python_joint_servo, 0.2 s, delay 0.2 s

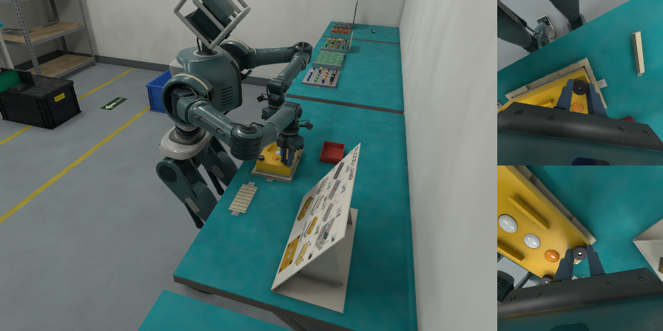R joints 88 35 -95 116 -94 85 -157, 380 -97 78, 1 0 -100, 85 -53 1, 25. L joints 94 35 -102 135 -95 80 63, 280 94 78, 0 -1 -100, 61 79 -1, 25. Torso joints 347. Base. Camera 583 -1194 826, -25 78 -57, 95 32 2
right.servo_j([1.540, 0.606, -1.659, 2.028, -1.646, 1.488, -2.732])
right.gripper.move(0.025)
left.servo_j([1.632, 0.614, -1.778, 2.363, -1.657, 1.401, 1.096])
left.gripper.move(0.025)
torso.move(0.347)
base.move(0.000, 0.000, 0.000)

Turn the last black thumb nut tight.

right.servo_j([1.520, 0.610, -1.637, 2.031, -1.662, 1.500, -1.839])
right.gripper.move(0.020)
left.servo_j([1.666, 0.605, -1.815, 2.365, -1.654, 1.371, 0.196])
left.gripper.move(0.020)
torso.move(0.348)
base.move(0.000, 0.000, -0.001)
